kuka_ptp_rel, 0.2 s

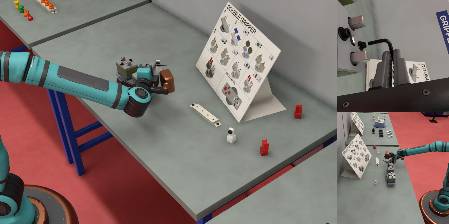R joints 30 1 117 98 75 -30, 712 -127 148, 73 68 0, 0 0 100, 5. Base. Camera -32 -1460 1119, 40 68 -62, 82 -56 -8

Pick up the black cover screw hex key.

PTP_REL {A1 -0.07, A2 0.16, A3 0.25, A4 0.15, A5 0.00, A6 -0.44}
GRIP(0.0)
